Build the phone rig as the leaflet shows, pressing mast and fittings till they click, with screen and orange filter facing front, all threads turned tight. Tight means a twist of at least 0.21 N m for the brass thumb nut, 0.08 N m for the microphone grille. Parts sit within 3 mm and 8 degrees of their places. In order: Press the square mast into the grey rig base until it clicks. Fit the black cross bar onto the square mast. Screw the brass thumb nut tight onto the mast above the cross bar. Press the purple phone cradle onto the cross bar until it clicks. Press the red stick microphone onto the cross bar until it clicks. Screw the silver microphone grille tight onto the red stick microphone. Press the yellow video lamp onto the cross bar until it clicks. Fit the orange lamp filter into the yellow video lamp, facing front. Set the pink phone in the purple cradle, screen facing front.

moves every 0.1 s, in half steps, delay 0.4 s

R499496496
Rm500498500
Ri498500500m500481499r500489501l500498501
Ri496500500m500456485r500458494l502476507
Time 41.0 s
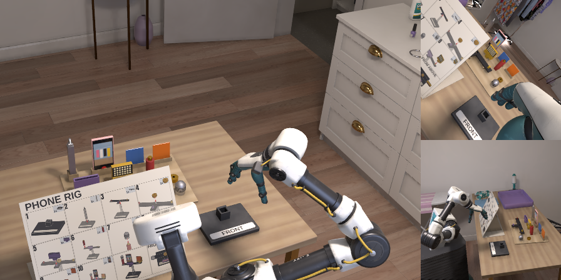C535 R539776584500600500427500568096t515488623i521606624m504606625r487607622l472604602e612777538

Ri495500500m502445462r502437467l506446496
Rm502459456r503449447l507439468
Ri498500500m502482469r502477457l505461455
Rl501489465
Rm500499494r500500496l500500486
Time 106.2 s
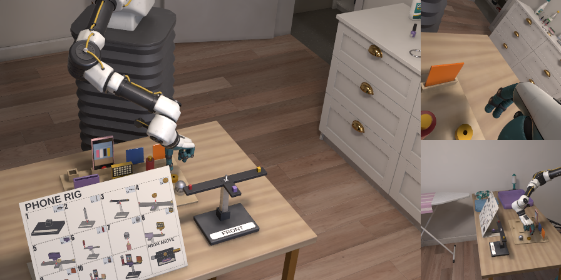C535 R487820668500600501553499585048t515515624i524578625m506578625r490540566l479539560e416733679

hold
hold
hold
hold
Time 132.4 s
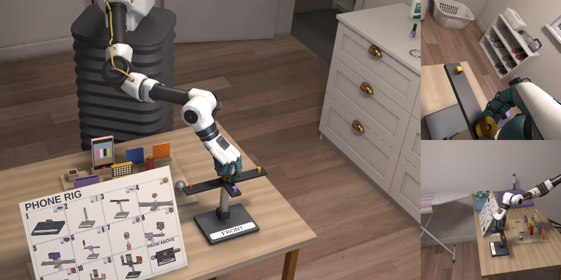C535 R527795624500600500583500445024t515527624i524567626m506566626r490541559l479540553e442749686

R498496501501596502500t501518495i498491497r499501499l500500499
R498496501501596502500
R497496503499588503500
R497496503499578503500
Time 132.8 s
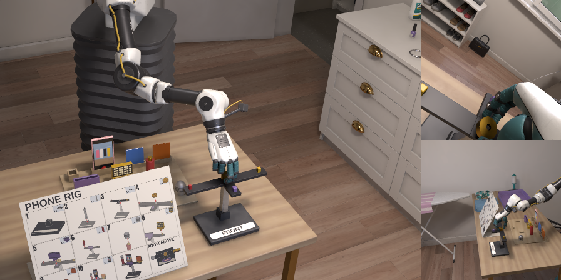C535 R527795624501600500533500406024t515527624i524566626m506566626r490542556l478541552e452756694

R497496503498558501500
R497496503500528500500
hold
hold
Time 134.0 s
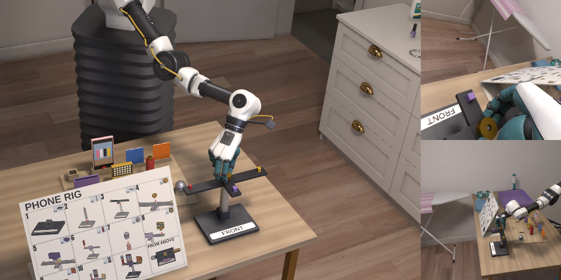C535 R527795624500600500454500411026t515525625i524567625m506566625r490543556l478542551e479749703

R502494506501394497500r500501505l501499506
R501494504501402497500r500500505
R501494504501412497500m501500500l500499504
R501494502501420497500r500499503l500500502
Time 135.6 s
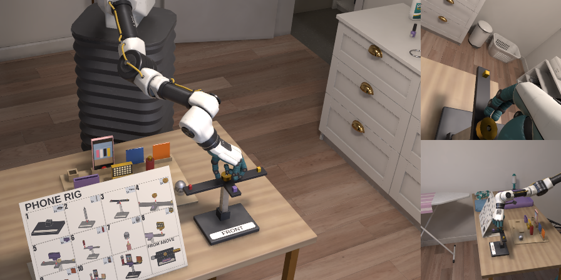C535 R527795624500600500600500506036t515521625i523572625m507572625r490540566l478539559e455740683

hold
R497494503t500506500i500495500m500495500
Rt500501500i500493500m500495500
Ri500496500m500495500
Rt500508498i500496499m499497499r500500499
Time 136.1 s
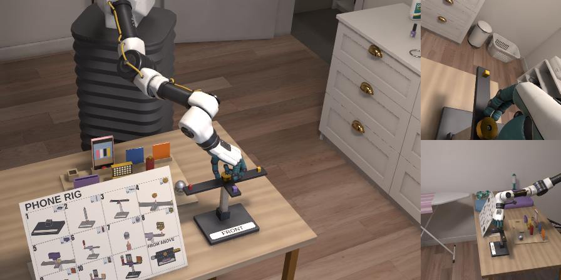C535 R527796624500600500600500506034t515522625i523571625m507571625r490540566l478539559e455740683

Rt501516496i499495498m499496498r500500497l501500497
Rt502521494i499492497m499494497
R497494503498514501500m500493497r500500497
R499494503498540501500i499490497m500492497r500500497l501500498
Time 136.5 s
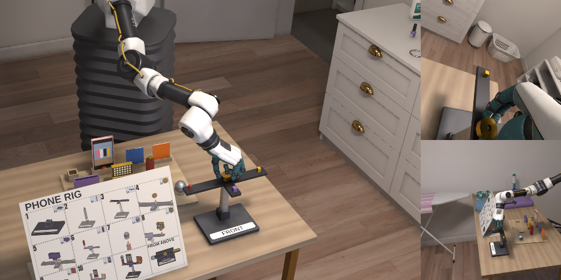C535 R527795624500600500600500506027t515524625i524567626m507566626r490540566l478539559e455740683

R497494503500562500500l501501498
R497494503499570498500r500500497l500500498
R499494503499574498500r500500497l500500498
R499496503500578500500
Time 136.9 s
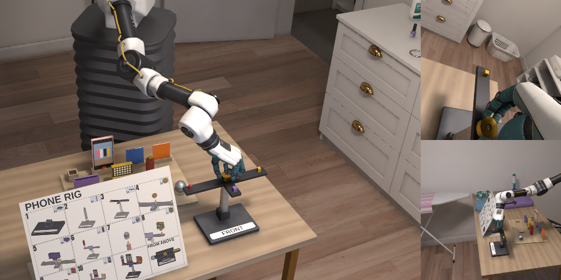C535 R527796624499600500600501502024t515527624i524567626m506566625r490540563l479539557e453741683

R499496503500582500500r500501497l500501498
R499496503500586500500
R499494503498592501500
R498494501498594501500r500501499l500501499
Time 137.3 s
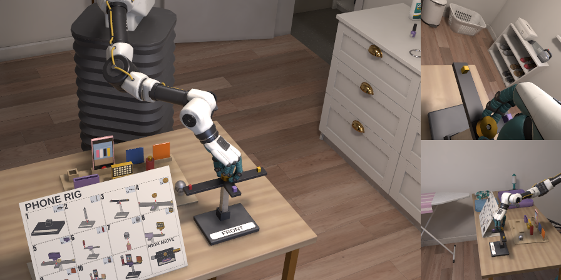C535 R527795624500600500590500456024t515527624i525566625m506566625r490540560l479540554e443747685

R498496501498596501500
R498496501501596502500
R498494501501596502500r500501499l500501499
R496494501499588503500
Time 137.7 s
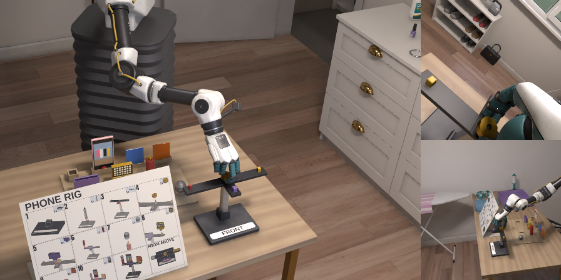C535 R527796624500600501547500412024t515527624i525566625m506566625r490541557l478540552e449755692

R496494501499576503500
R496494501499552503500
R494494502498524501500
hold
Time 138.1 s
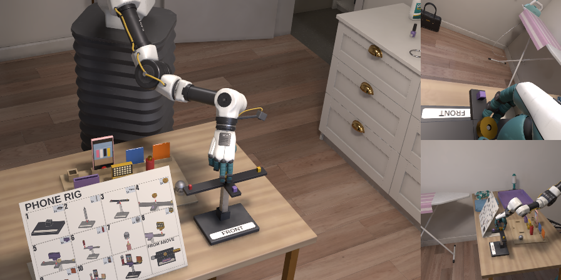C535 R527796624501600501480501402024t515526624i524566625m506565625r490542556l478542551e469754701

R494494502
hold
R496494501500498500500t502510498i499496499m500496499
R497494503500492500500t499500500i500499500m500499500
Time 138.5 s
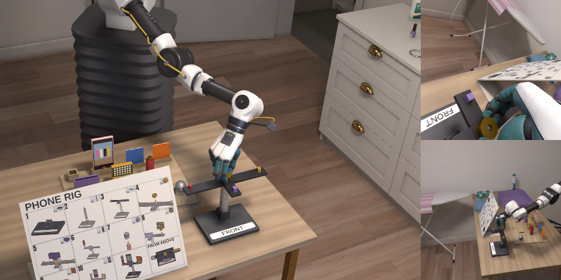C535 R527796624500600500444500417024t514526624i524566625m506566625r490542556l478542551e483744703

R496494501500474500500t500498500i500502500m500502500
R496496501502452499500t500496500i500504500m500504500
R496496501502430499500t500496500i500506500m500507500r500499502l500499501
R496496501500408500500m500505500r500498506l501497503
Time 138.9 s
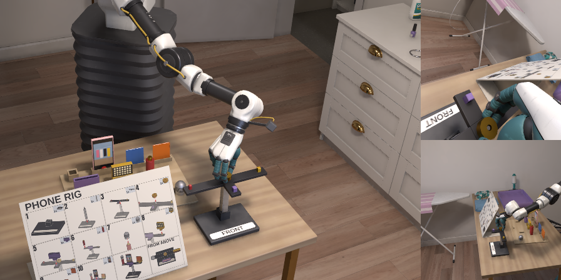C535 R527796624500600500444500417024t514526624i524566625m506566625r490542556l478542551e483744703

R497496503500392500500t501499500r500500505l501498506
R500496504500390500500i499501500r500499503l500499503
R501496504501392497500r500500502l500500502
R501496504501398497500r500500502l500500502
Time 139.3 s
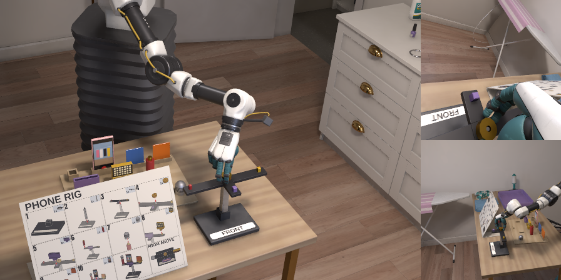C535 R527795623500600500472500404033t514522625i524570625m506570626r490542556l478542551e472753701

R500496504501408497500r500500502
R500496504501418497500r500500502
R501496502501422497500r500500502l500500502
R501496502502426499500r500500502
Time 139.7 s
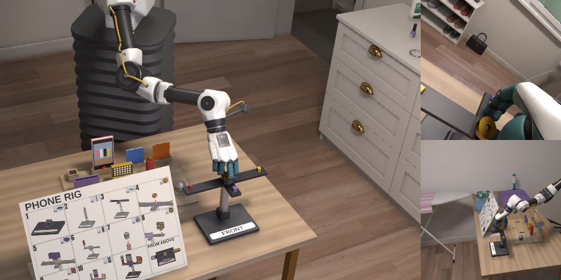C535 R526796623499600500548500412037t515521625i524572625m506572625r490540562l478540555e449755693

R501494502500428500500
R499494503500430500500
R500496504501444497500r500500501l501499501
R500496506501472497500
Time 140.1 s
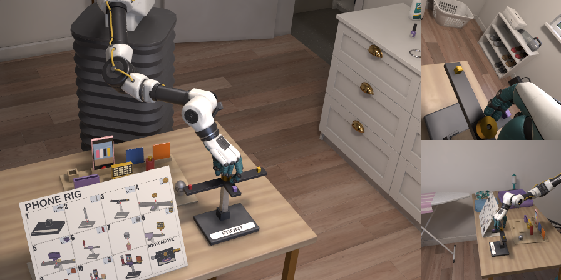C535 R527796624499600500590501456037t515521625i523572625m506572625r490541564l478540558e443748685

hold
hold
hold
hold
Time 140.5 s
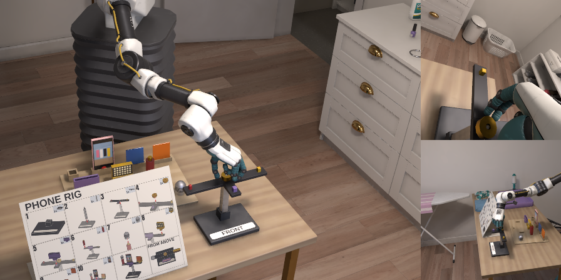C535 R527796623500600500600500503037t515521625i523572625m506572625r490541566l478539559e454741683

hold
R497496503
hold
hold
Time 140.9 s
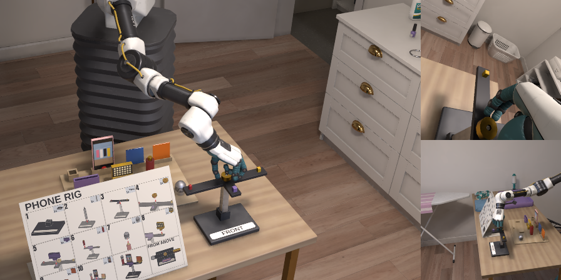C535 R527795624500600500600500506037t515521625i523572625m506572625r490541566l479539560e455740683

hold
Rt500506500i500495500m500495500
hold
Rt500506500i500495500m500495500
Rt500505500i500495500m500495500
Rt500500499i500499500m500495500
Rt500503499i500498499m500499499
Rt501510497i499495498m500497498r500500499l500501499
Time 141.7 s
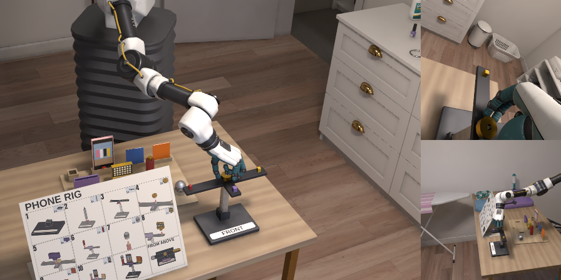C535 R527796624500600500600500506029t515525625i524569626m506569625r490541566l479539560e455740683

Rt501517496i499492498m500494497r500500497l500500497
Rt501519495i499491498m500492497l501500497
Rr500500497l501500497
R497494503500514500500r499500497l501501497
R497494503498540501500t502517495
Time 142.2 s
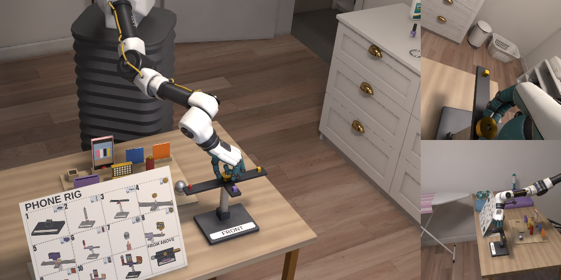C535 R527796623500600500600500506025t515526624i524567625m506566625r490541566l479539559e455740683

R497494503498560501500r500500497l500500498
R497494503500568500500l500500498
R499494503499570498500r500501497l500500498
R499494503499576498500
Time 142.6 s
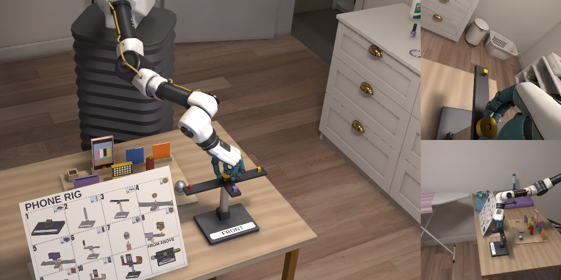C535 R527796623500600500600500498024t515527624i524567625m506566625r490540562l479540555e453741683

R499494503500580500500i498490497r500501498l500501498
R499494503500586500500
R499494503500592500500r500501498
R498494501498596501500
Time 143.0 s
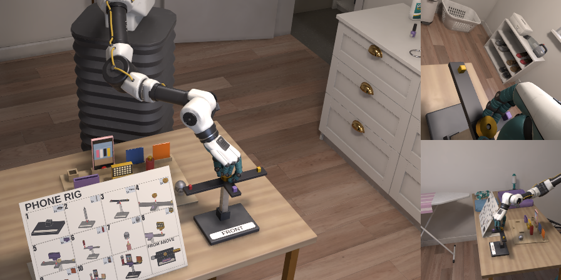C535 R526796624500600500587500451024t515527624i524567625m506566625r490541558l479540553e443747685

R498494501499596503500
R498494501499596503500
R498494501499596503500
R496494501499590503500
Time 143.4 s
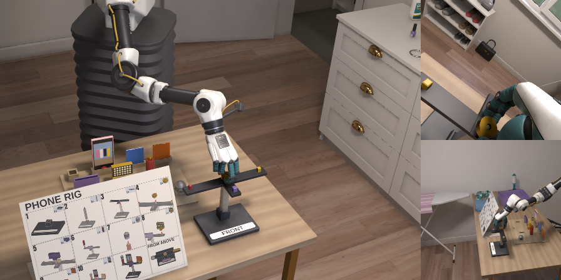C535 R526796624501600501541500409024t515527624i524567625m506566625r490542556l479541551e448755692

R496494501498576501500i499492498r499501500l500501500
R496494501500556500500
R494494502500528500500
hold
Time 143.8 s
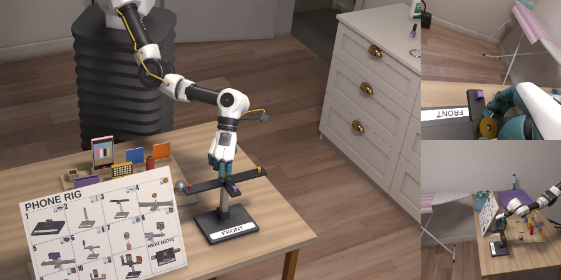C535 R527796624500600500473501404024t515526624i524566625m506565625r490542556l479541551e469754701

Rt504519495
R496494501501500502500
hold
hold
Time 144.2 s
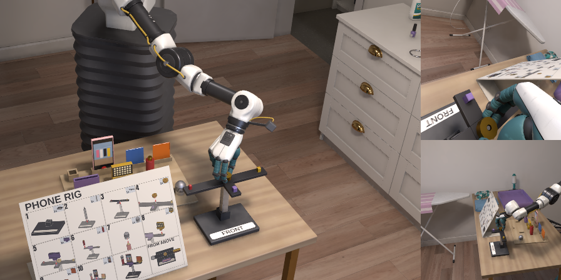C535 R527796624500600500443500418024t514526624i524566625m506565625r490543556l478542551e483744703

hold
R494494502500494500500t502510498i499496499m500496499
R494494502500484500500t500501500i500499500m500499500
R496494500500462500500t500498500i500502500m500502500
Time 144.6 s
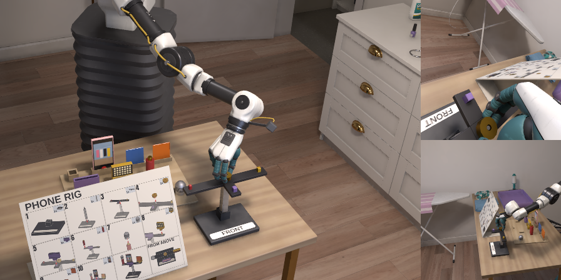C535 R527796624500600500443500418024t514526624i524566625m506565625r490543556l478542551e484744703

R496494500502440499500t499497500i500504500m500504500
R496496501502418499500t499496500i500506500m500506500r500499502l500499501
R496498501500400500500t500497499m500505500l501498503
R497498503500390500500r500498506l501498505
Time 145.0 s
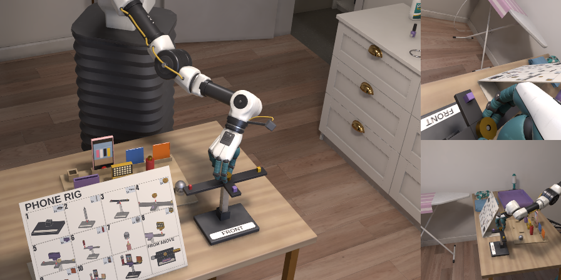C535 R527796624500600500450500414026t515525625i524566625m506565625r490543556l478542551e482746703

R500498504502386499500t501500500r500499504l500500504
R500496504502394499500t500501500l500500502
R500496504501404497500r500500502l500500502
R501496504501412497500
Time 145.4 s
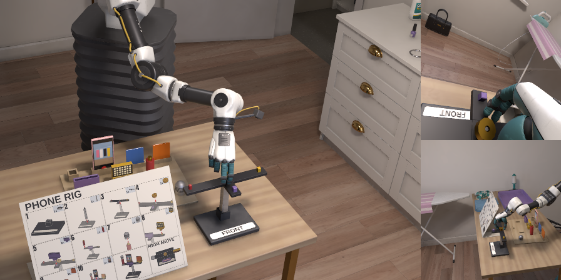C535 R526795623499600500509500400036t515520624i524572625m506571625r490542558l478540553e463756699

R501494502501418497500r500500502
R499496503501424497500r500500502l500500502
R499496503501428497500r500500502
R499496503502430499500l501500501
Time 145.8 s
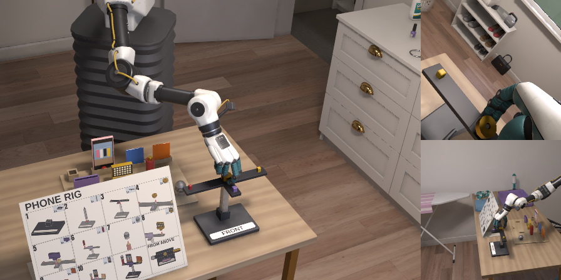C535 R526796624499600500574501433036t515521624i524572625m506572625r490541563l478540557e445752689

R501494502500434500500r500499501l501500501
R502494506499456498500
hold
R496496506500498500500
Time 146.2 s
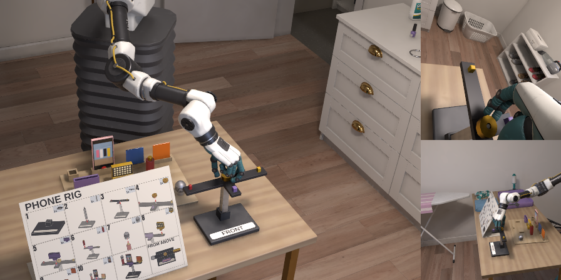C535 R526796623499600500598501481036t515521624i524572625m506572625r490541565l478540559e445745684

hold
Rt500504500i499495500m500495500
hold
Rt500504500i500495500m500495500
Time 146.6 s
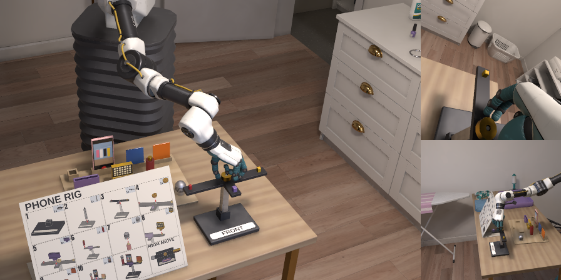C535 R527796624500600500600500506036t515521624i524572625m506572625r490540566l479540560e455740683

Rt500503500i500495500m500495500
Rt500501500i501500500m500495500
Rt500502499i500499499m500499499
Rt501509498i499496499m500497498r500501498l500500498
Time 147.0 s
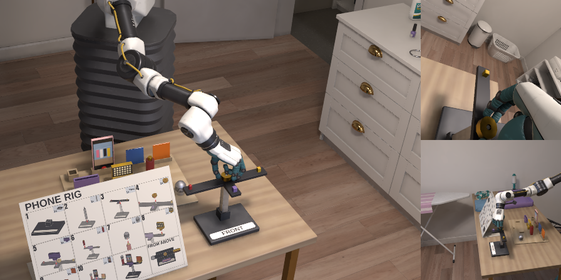C535 R527796624500600500600500506029t515524624i523568625m506568625r490540566l479540560e455740683

Rt501512498i499494499m500496498r500500497
R497496503500504500500t501511498m500495498l501500497
R496496501500528500500t501511497i499494498m500494498r500500497
R496496501500552500500t501512497i499493498m499493498r500500497l501501498
R497496503500566500500t501513497l500500498
R497496503500570500500t501514497i499491498m499492498r500500497l500500498
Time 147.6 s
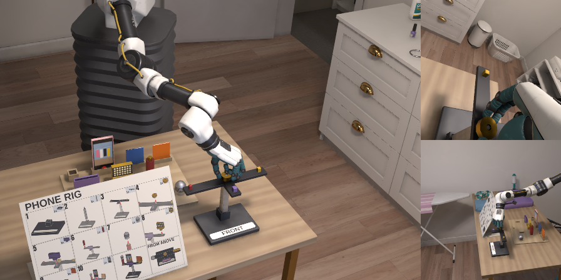C535 R527796624500600500600500506025t515526624i524566625m507566625r490540564l479540558e455740683

R497496503500572500500t501515496l500500498
R499496503498578501500t501515496i498490498m500492497r500501497l500501498
R499496503498582501500l500501498
R499496503500590500500t501516496r500501498l500501498
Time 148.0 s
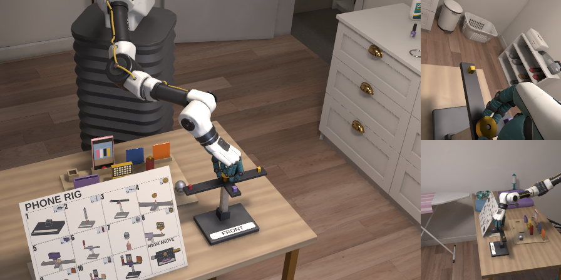C535 R527796623499600501595501469024t515527624i524566625m506566625r490540561l479540555e446745684

R498496501500594500500l500501498
R498496501498596501500
R498496501499594503500r500501499
R496496501499596503500
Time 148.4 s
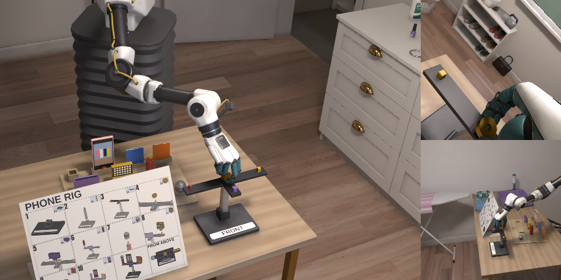C535 R526796624500600500563500423024t515527624i524566626m506565625r490541558l478541552e444752689

R496496501498594501500
R496496501498584501500i499492498m500494498r499502499
R496496501499570503500
R496496501499542503500
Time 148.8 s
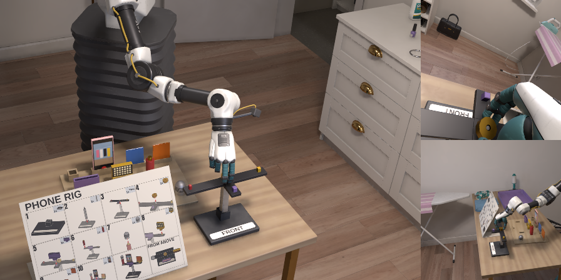C535 R527796624500600501499501400024t515526624i524565626m506564625r490541556l478542551e460756698

hold
R494496502
hold
Rt504517495
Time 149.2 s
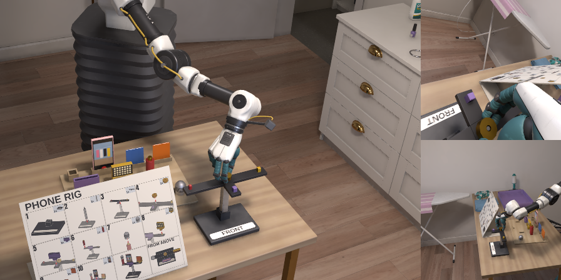C535 R527796624500600501446500416024t513526624i524565625m506565625r490543556l478542551e481746703

Rt503514496i498494498m500495498
R496496501500494500500t501505499i499498499m500498499
R497496503500486500500t500499500i500501500m500501500
R496496501500464500500t500497500i501503500m500503500
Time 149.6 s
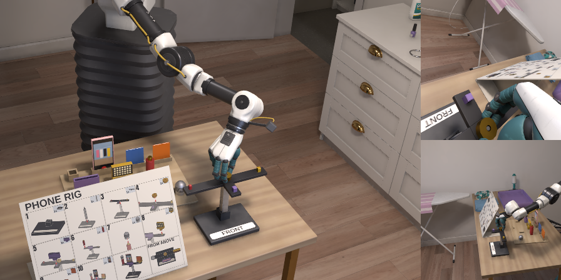C535 R527796624500600500443500418024t513526624i525564625m506564625r489543555l478542551e484744703

R496496501500442500500t499496500i500505500m500505500
R496496501499420498500t500495500i500507500m500507500r500499502l500499501
R499496503501402497500i499505500m500505500r500498506l501498505
R499496503502390499500t501500500r500498504l501498504
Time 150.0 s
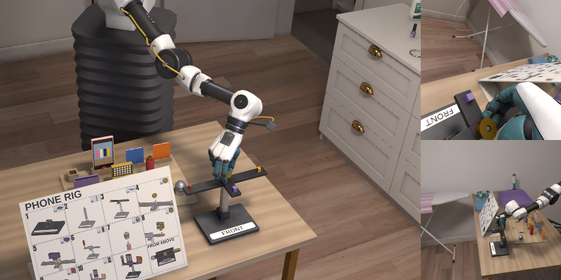C535 R527796624499600500449500414027t514524624i524566625m506565625r489543555l478542551e482745703

R500494504500388500500t501502500r500499507l501499506
R502494506499392498500r500499505
R502494506501402497500r500499505l500500504
R501494504501410497500r500500502
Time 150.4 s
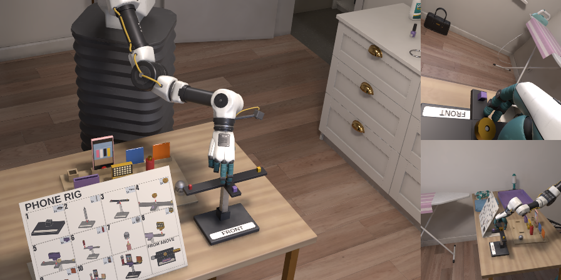C535 R526796623499600500507500400038t514519624i524572625m506572625r490541559l478540554e463756699

R501494504501420497500
R500496504501426497500
R501496504501426497500
R501494502501430497500
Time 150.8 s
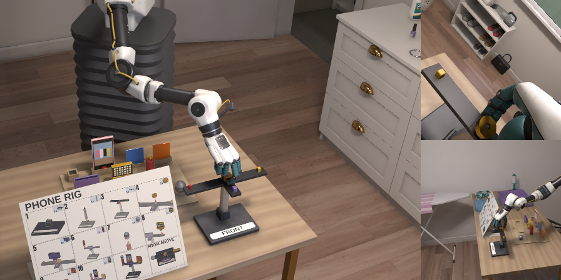C535 R526796623499600500573501432037t515521624i524573625m506572625r490540565l478539559e445753689

R501494502499432498500
R500496506500454500500
R501496508500480500500
R498494505500496500500
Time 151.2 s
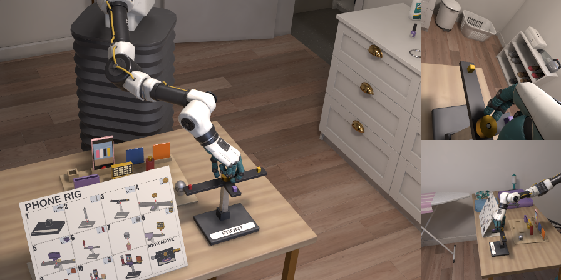C535 R526796623499600500598501480036t515521624i524573625m506572625r490541566l478540560e445745684

R495494504
hold
Rt500504500i500496500m500497500
Rt500505500i500495500m500495500
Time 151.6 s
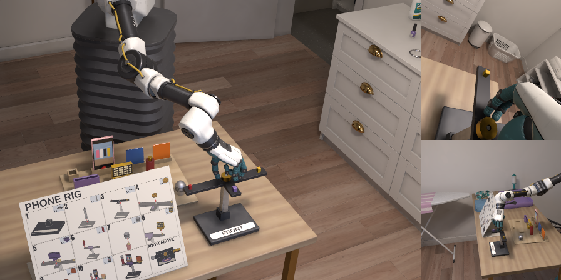C535 R527796624500600500600500506036t515521624i524573625m506572625r490541566l478540560e455740684

Rt500505500i500495500
Rt500504500i500495500m500495500
Rt500499500i500495500m500495500
Rt500501500i500499500m501500500
